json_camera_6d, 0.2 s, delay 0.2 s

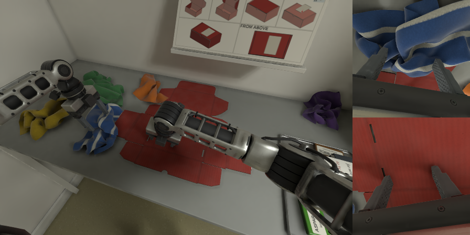R -51 85 583, -15 43 89, 94 34 0, 70. L -302 7 601, 23 70 68, 30 -72 63, 80. Base. Head 9 49. Camera 1358, 0 -66 -75
{"right": {"position": [-0.051, 0.085, 0.583], "rotation": [0.298, -0.841, 0.452, 0.942, 0.335, 0.002], "gripper": 0.070}, "left": {"position": [-0.302, 0.007, 0.601], "rotation": [-0.924, -0.058, 0.377, 0.302, -0.715, 0.630], "gripper": 0.080}, "base": [0.000, 0.000, 0.000], "head": [0.150, 0.850]}

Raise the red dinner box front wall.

{"right": {"position": [-0.050, 0.092, 0.593], "rotation": [0.303, -0.837, 0.456, 0.938, 0.346, 0.012], "gripper": 0.070}, "left": {"position": [-0.302, 0.037, 0.636], "rotation": [-0.925, -0.059, 0.376, 0.302, -0.715, 0.631], "gripper": 0.080}, "base": [0.000, 0.000, 0.001], "head": [0.150, 0.849]}
